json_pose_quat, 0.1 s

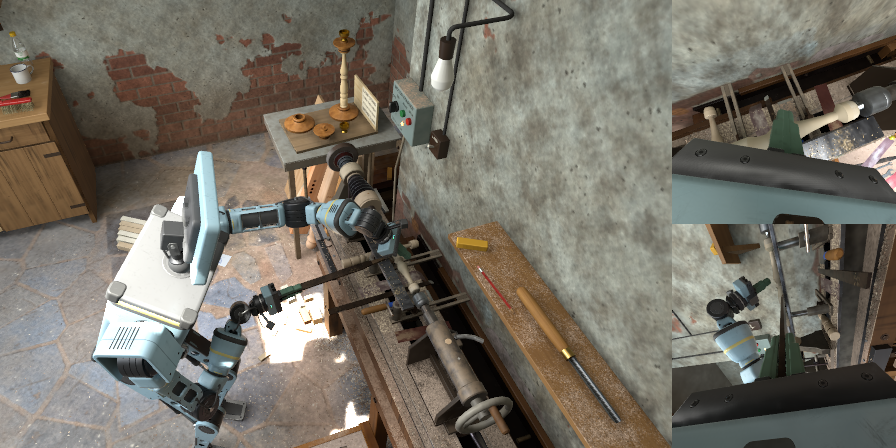R 408 153 1001, 84 54 8, 8 3 -100, 7. L 760 287 1083, 65 8 -76, -6 -99 -15, 0. Base. Camera 711 -892 2450, -11 68 -72, 99 16 -1
{"right": {"position": [0.408, 0.153, 1.001], "rotation": [0.643, -0.597, 0.321, -0.357], "gripper": 0.007}, "left": {"position": [0.760, 0.287, 1.083], "rotation": [0.061, -0.936, 0.053, -0.342], "gripper": 0.000}, "base": [0.000, 0.000, 0.000]}

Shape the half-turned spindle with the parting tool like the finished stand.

{"right": {"position": [0.405, 0.160, 1.003], "rotation": [0.647, -0.594, 0.317, -0.358], "gripper": 0.000}, "left": {"position": [0.759, 0.288, 1.083]}}
